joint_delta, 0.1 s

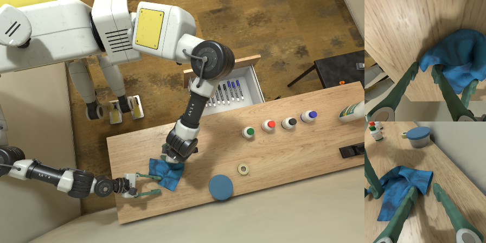R joints 112 -6 -101 58 -21 6 -100, 684 264 252, 21 79 -57, 97 -26 0, 41. L joints -27 135 35 103 -41 29 37, 541 330 251, -12 -32 -94, 94 -34 0, 34. Torso joints 334. Camera 629 394 1238, -21 5 -98, 22 97 0

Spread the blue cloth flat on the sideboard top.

R500500500499500500500481 L500500500500500500500486
